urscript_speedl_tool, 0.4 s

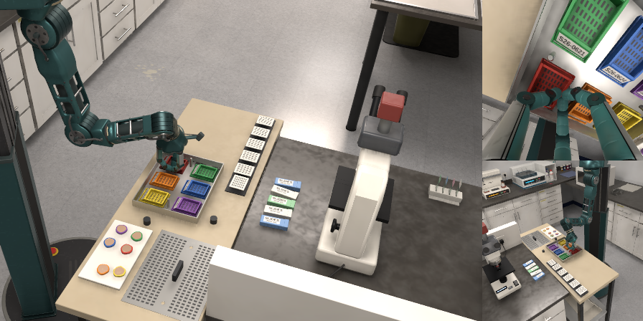R -130 1219 1317, 0 100 0, -27 0 -96, 0, tips 0 -11 151, 6 4 150, -6 3 151. Base. Camera 2136, 5 66 75, 100 -8 0

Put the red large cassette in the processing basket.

speedl(in_tool([0.000, 0.000, -0.007, 0.00, 0.00, 0.00]), a=5)
rq_move(255)
set_thumb([0.003, -0.070, 0.047])
set_index([0.035, 0.038, 0.028])
set_middle([-0.053, 0.058, 0.052])
set_base([0.000, 0.000, 0.000])
